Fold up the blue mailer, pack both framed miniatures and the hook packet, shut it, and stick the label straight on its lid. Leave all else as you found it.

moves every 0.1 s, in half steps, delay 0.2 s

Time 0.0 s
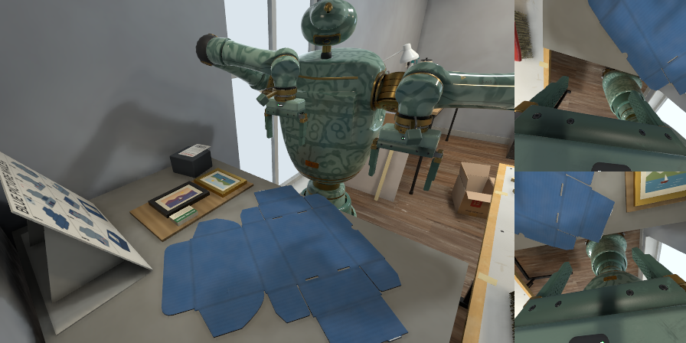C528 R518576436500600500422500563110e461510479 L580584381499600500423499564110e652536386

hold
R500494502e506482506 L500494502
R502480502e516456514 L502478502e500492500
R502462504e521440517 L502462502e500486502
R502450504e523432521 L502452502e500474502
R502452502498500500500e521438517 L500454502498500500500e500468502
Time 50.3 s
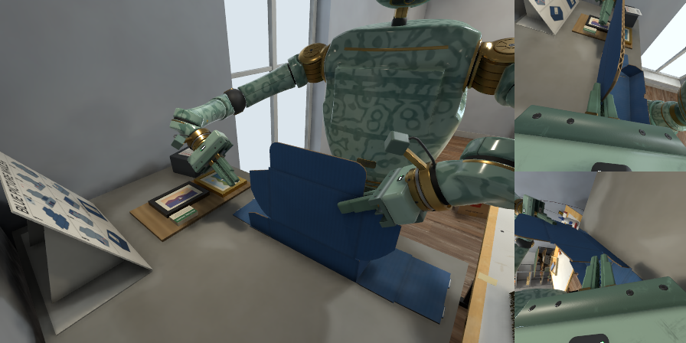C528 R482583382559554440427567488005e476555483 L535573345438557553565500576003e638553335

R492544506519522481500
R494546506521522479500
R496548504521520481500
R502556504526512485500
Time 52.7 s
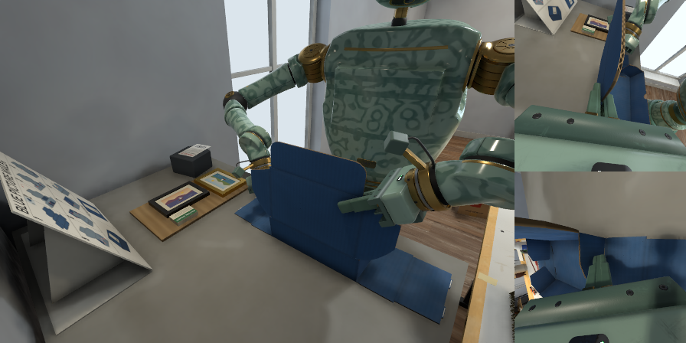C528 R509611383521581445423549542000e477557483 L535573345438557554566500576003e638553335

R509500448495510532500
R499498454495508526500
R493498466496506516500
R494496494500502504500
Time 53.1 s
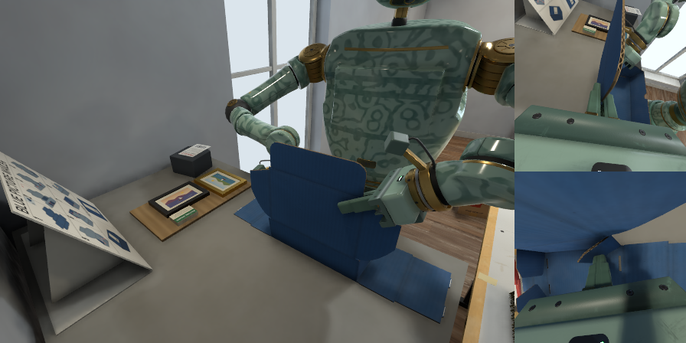C528 R513611373497584445418529549000e481561468 L535573345438557553565500576003e638553335

R497492524506500494500
R497486548514498484500
R494476558519498477500
R480454557523498477500
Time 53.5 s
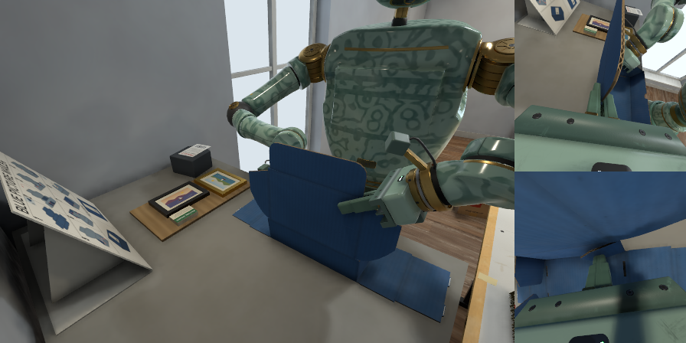C528 R513610371491583445418525551000e482561465 L535573345437557553564500577003e639553335

R471436547521500481513
R483450533512504500500
R503476522505506520516
R516490516499508530500
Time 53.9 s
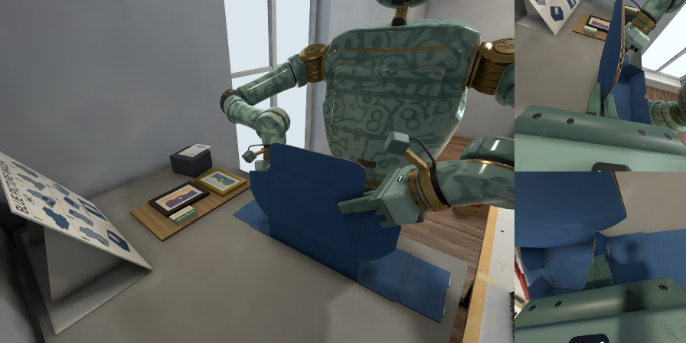C528 R509601383505591458422530555012e476551472 L535573345437557553565500576003e638553335

R522496513493510534515
R522500513491510536500
R524498511493510534507
R520498507495508526500
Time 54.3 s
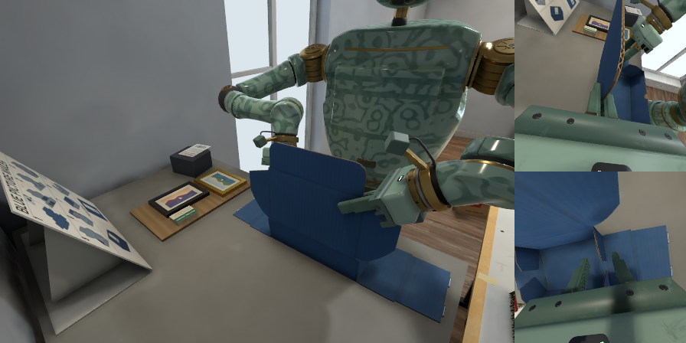C528 R511597387485589458421515560043e476550469 L535573345437557553565500576003e638553335

R514498506495506520500
hold
R502500502500502504500
hold
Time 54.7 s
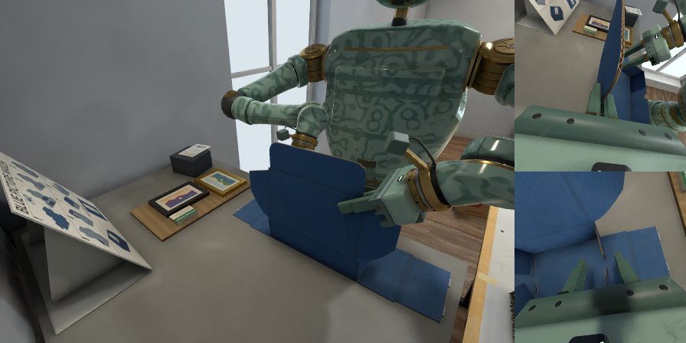C528 R515597389465582455423502564050e479552460 L535573345437557553565500576003e638553335

hold
R502532504
R504564506e508528512
R504574506500498500500
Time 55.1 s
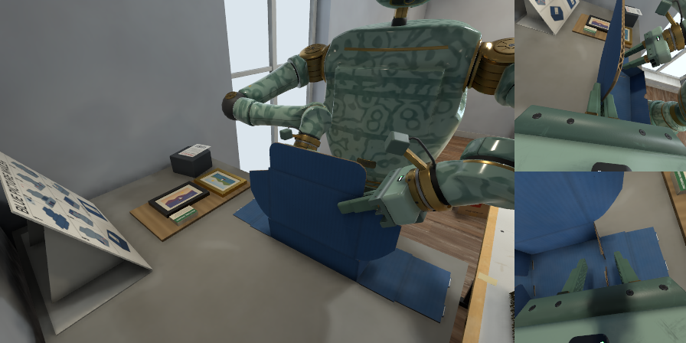C528 R515597390462581455424500565050e479553459 L535573345437557553565500576003e638553335

R504568506
R502548504
R502524502
R500512500
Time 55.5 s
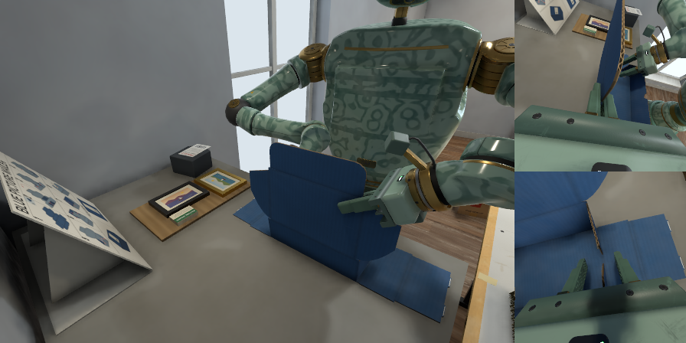C528 R516612391462581455423500564050e482560462 L535573345437557553565500576003e638553335

R500510500500500498495 L502504502
R492510492 L506504506
R483510480500500500495 L508504510
R479512477 L506504508
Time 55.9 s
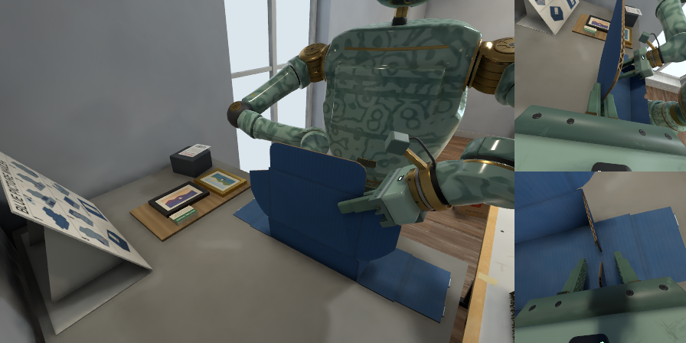C528 R516615391463581455423500564045e482561463 L535573345437557553565500576003e638553335

R481512479
R488510488
R496508496498500502460
hold
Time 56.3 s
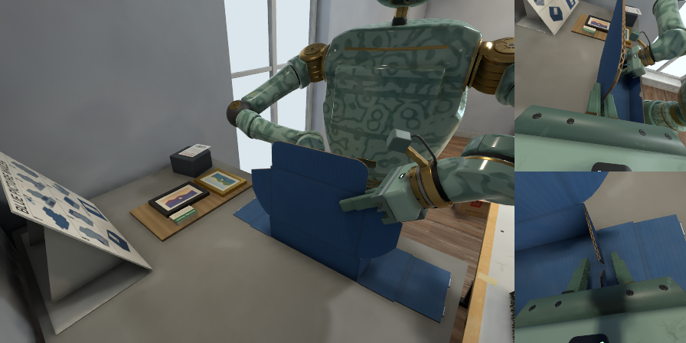C528 R512616386463582456423500564040e482560462 L536573346437557552564501576003e640553335

hold
hold
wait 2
R502506502500500506500 L502504502502500498519
R502506502502500510500 L504502500
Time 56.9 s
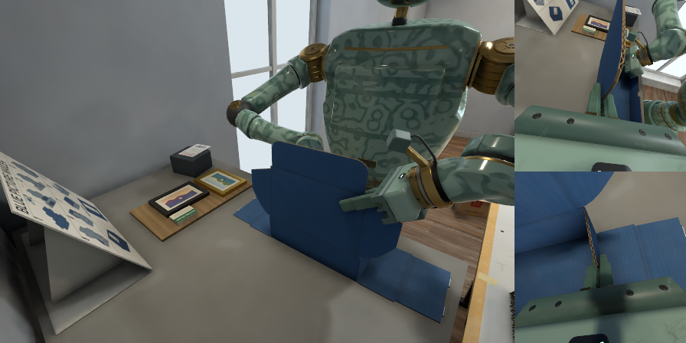C528 R512617385463582456423500564002e482560461 L536573346437557553564501576003e640553335

R502506502502500508500 L514488490
L527474475
L545462461
L553458448502498498496
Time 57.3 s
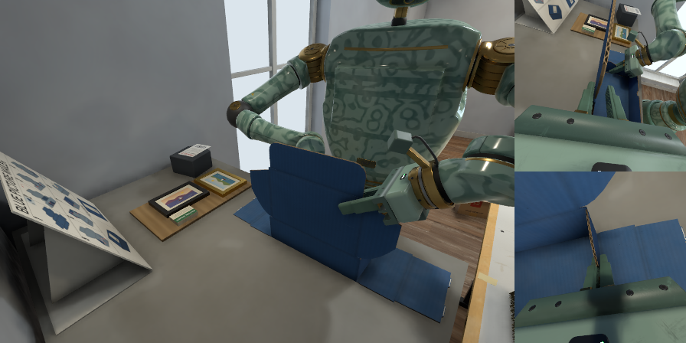C528 R512617385462582456423498564002e483560461 L537572346438557553564500577022e641553335

R500506502 L545468451510492492500
L535480455520484485491
L529492459521480481500
L527498459521480481488
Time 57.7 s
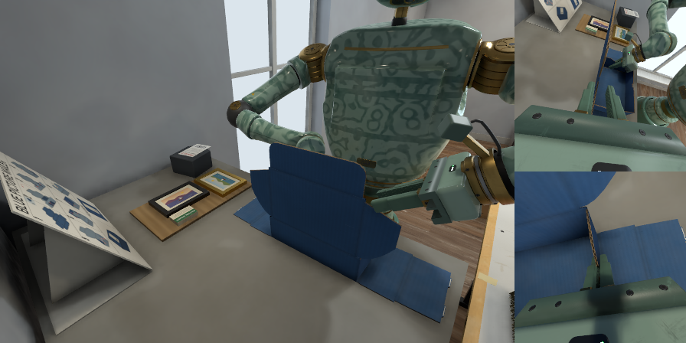C528 R512617385462582456423498564002e483560461 L547565336437557553562496578022e648547333

L527506465523480481500
L529512473521482481500
L534518483521480481500
L536526491521480481500
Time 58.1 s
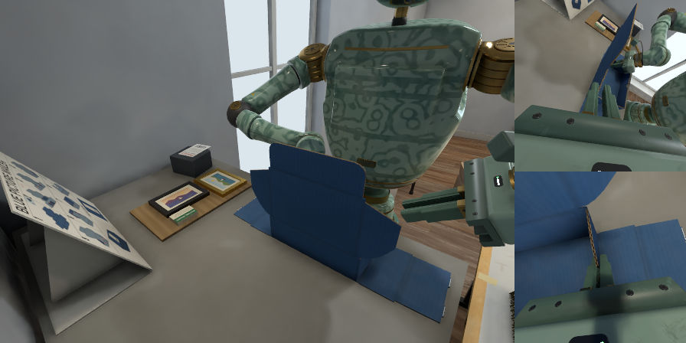C528 R512617385462582456423498564002e483560460 L553564327437557553547473584009e651544332

L538532497521480481500
L538534499521480481503
L538534501521482481503
L538536501521482481496
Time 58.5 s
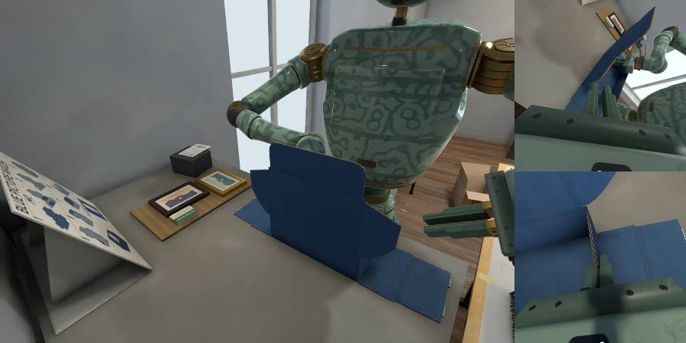C528 R512617385462582456423498564002e483560461 L561570324437557553529453584009e657544333

L538534501521480481500
L538536503523480481500
L538536501523480481500
L538536499521480481500
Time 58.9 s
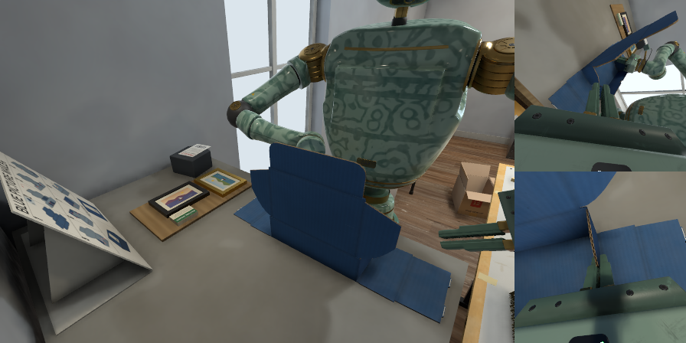C528 R512617385462582456423498564002e483560460 L569577324437557553511439578006e665545335

L538534501521482481500
L538534503521482481495
L538534501521480481500
L538536501521480481500
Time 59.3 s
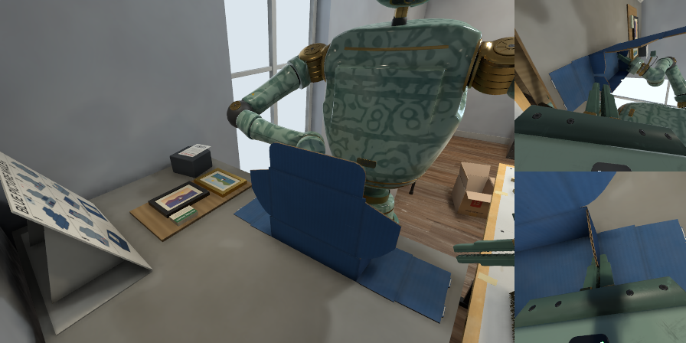C528 R512617385462582456423498564002e483560460 L577585324437556553490426566006e671545338

L538536501521480481500
L536534501522482483500
L530526501518486485500
L522520501512490490500
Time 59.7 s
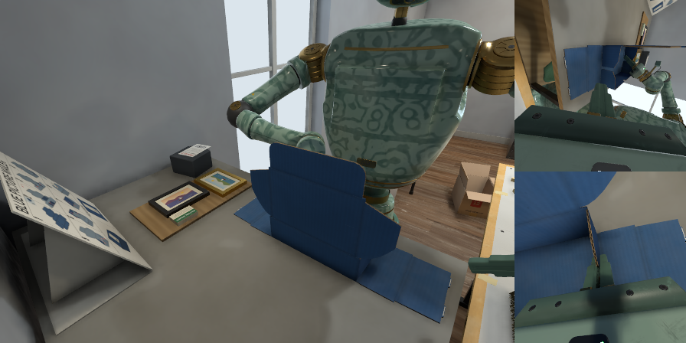C528 R512617385462582456423498564002e483560460 L587594325437556553467418547000e676545340

L512510500506494494500
hold
hold
hold
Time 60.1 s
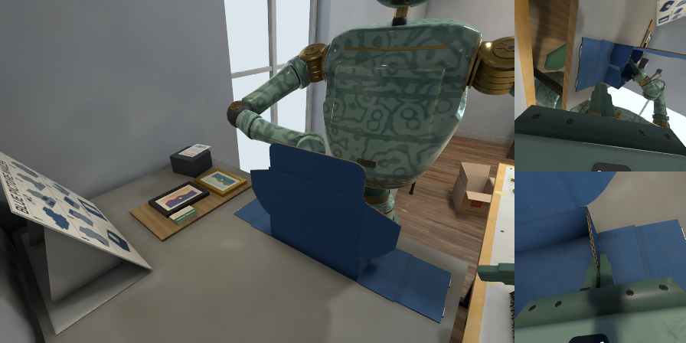C528 R512617385462582456423498564002e483560460 L592598325437556554458417536000e678545341

R496506502492502494500e492496514 L494506494e492498494
R496506504481502483500 L490512488
R494506504477500477500 L488514488
R496506504477500477500 L490514488500502500500
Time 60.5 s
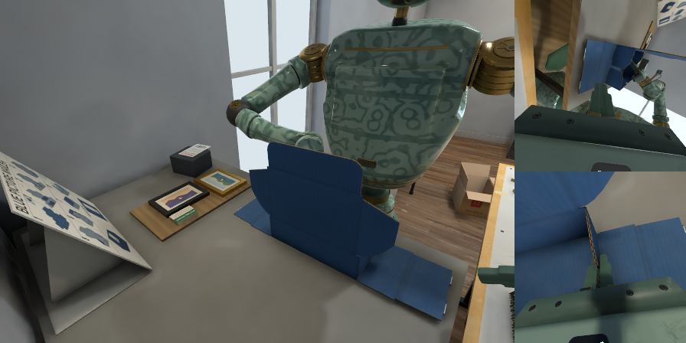C528 R512617386465581454424504564002e482560461 L591599324437556554457417536000e678545341

R496506502486500486500 L492514486e480520499
L488514490e482522501
L476516509e486522502
L465512525e492522504
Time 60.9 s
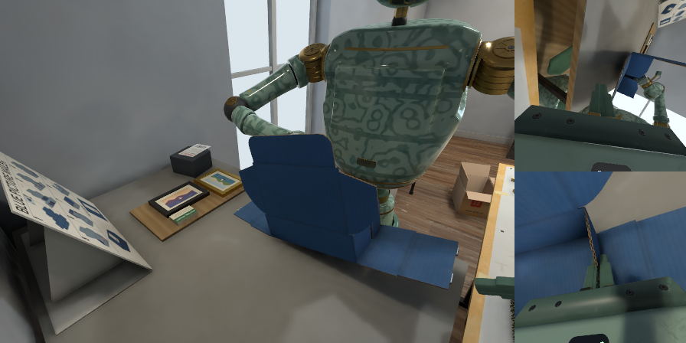C528 R512616386476579444426522563002e479559471 L589602321437556554457417536000e673548339

L459512535
R498506502498498502500 L461508533
R500506500504498508500 L471488525
R500506500510500516500 L481472519498496502500
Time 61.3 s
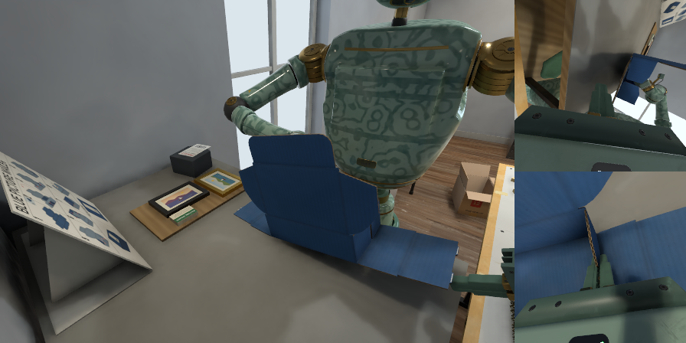C528 R512616386476579444426522563002e479559471 L582605326437556554457417536000e670553340

R502506498515500522500 L480472517494490506500
R502506498517500524500 L477482519490484508520
R500508498515500520500e515504460 L477492521490482508500
R500508498510500516500e513502468 L479498521492484506527
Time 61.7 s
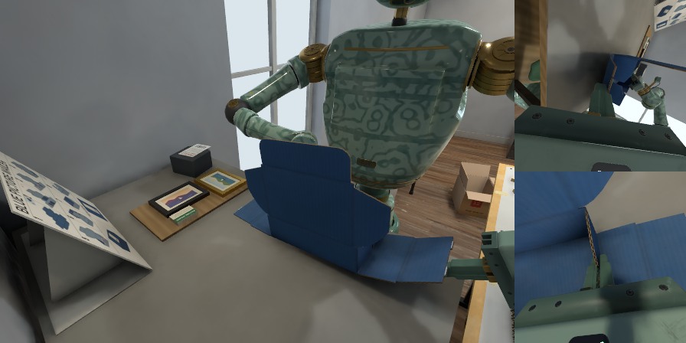C528 R512617386467581452423507564002e480559466 L576601331433556549458417537000e672552340

L475496523496490504500
R498506500502502506500 L471490525498494504520
L467492529498496502500
L465496531498496502506
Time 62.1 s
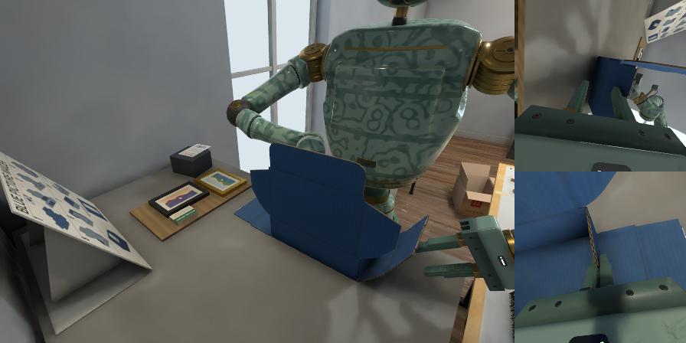C528 R512617386462581456423498563002e482559460 L571600336426555539457417536057e676552342

L463500533498496502500
L463502531
L463504531498498500500
L465508533498496502500
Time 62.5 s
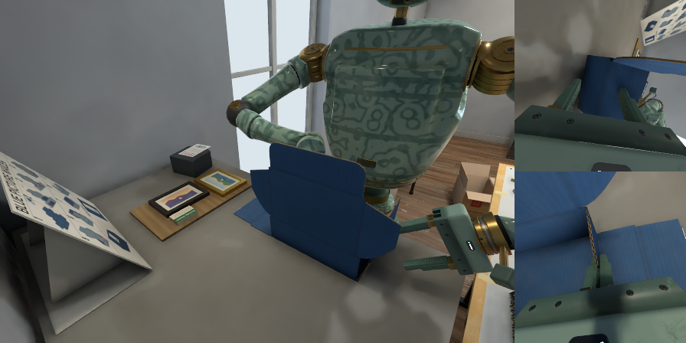C528 R512617386462581456423498563002e482559460 L563599343424554536458417536069e673553341

L465508531498496502500
L467510531498498500497
L473508525496498498500
L480512517494498496500e478496491
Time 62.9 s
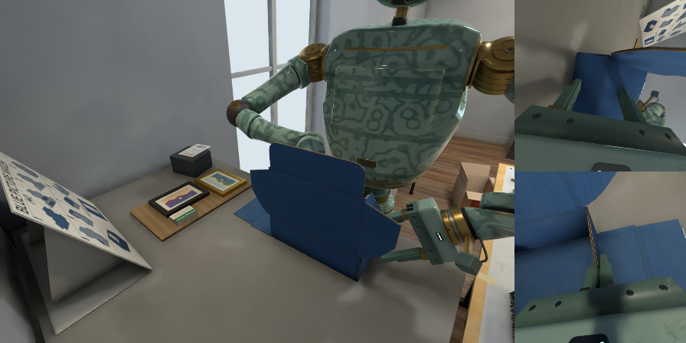C528 R512617386462581456423498564002e482559460 L555600349423554533458417536067e668556340

L488512510486496490500
L494510506477492483494
L494510504473492483500
L492508506473492483495
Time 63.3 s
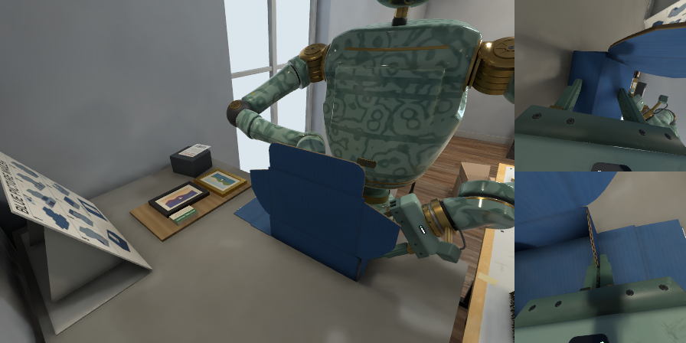C528 R512617386462581456423498564002e482560460 L552603352425561526452423542061e664555338

L494510504473492483500
L494510504474492485496
L496510502474492485500
L496510502474494485497
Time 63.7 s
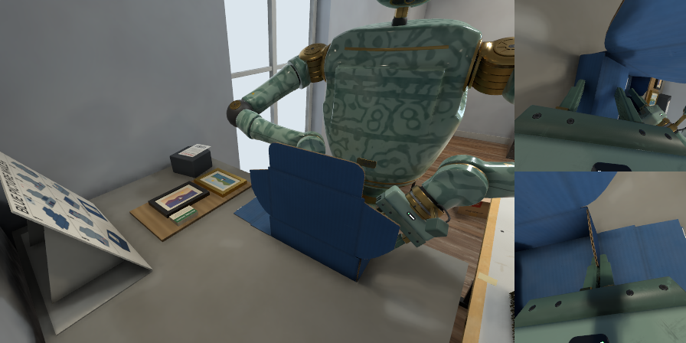C528 R512617386462581456423498564002e482560460 L551604353433574507439441553054e659553337

L496510502473496483500
L494510502473496483497
L496510500473496483500
L496510502473498483497
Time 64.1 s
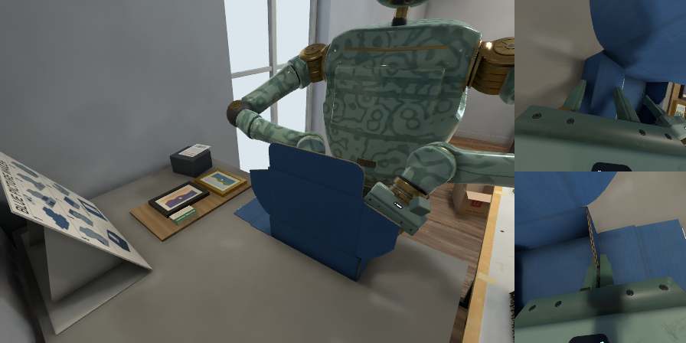C528 R512617386461581457423498564002e482560460 L551606353443581487430461560049e651555336

L498512500475498481500
L498512500475498481497
L498512500473500483500e450504505
L498516498476502487490
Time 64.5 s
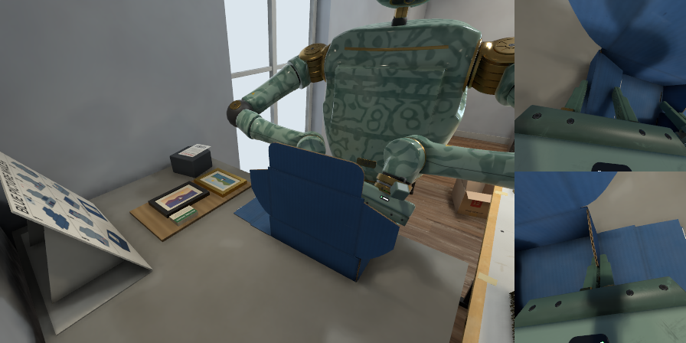C528 R512617386461581457423498564002e482560460 L551607353454584471425481564046e640557336

L502524496482500497500
L502532500490500504500
L506530498496500504497
L508518494498500502485
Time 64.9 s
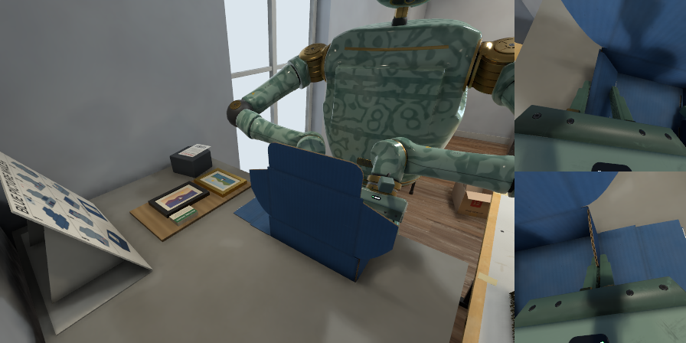C528 R512617386461581457423498564003e482560460 L551610352461580454424500565036e633558338

L512510490
L512506492500498498490
L514504490500498496490
L512504490500498494490
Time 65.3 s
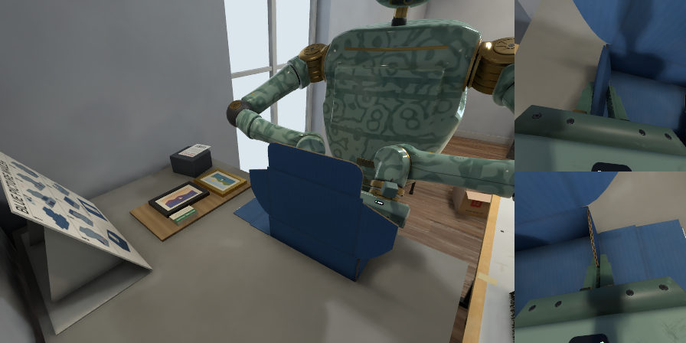C528 R512617386461581457423498564003e482560460 L552611352458578454425498566024e636560338

hold
L506506492
hold
L506506492496498494490
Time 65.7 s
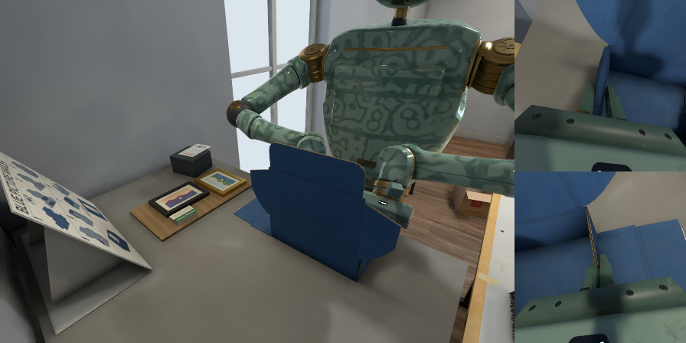C528 R512617386462581456423498564002e482560460 L553611351457578455425497566020e638559338

L506506492496498494490
L504506494498498494491
L504506494498498494492
L504506494498498494492
